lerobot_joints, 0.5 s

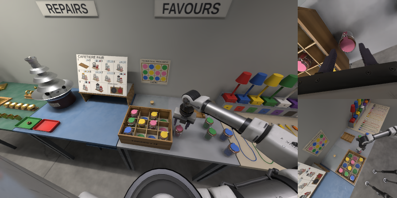R joints 69 99 -93 124 -84 82 59, 638 -53 882, 0 0 -100, -10 -100 0, 57. Torso joints 614. Base. Camera 249 26 1412, 70 23 -67, 31 -95 0
{"j1.pos": 69.4, "j2.pos": 99.0, "j3.pos": -93.1, "j4.pos": 123.8, "j5.pos": -84.2, "j6.pos": 82.3, "j7.pos": 59.4, "grip.pos": 51, "t1.pos": 614.0, "forward.pos": 0.0, "left.pos": 0.0, "turn_left.pos": 0.0}

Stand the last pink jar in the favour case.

{"j1.pos": 68.1, "j2.pos": 96.5, "j3.pos": -98.5, "j4.pos": 123.4, "j5.pos": -89.2, "j6.pos": 79.9, "j7.pos": 60.3, "grip.pos": 51, "t1.pos": 614.0, "forward.pos": 0.0, "left.pos": 0.0, "turn_left.pos": 0.0}
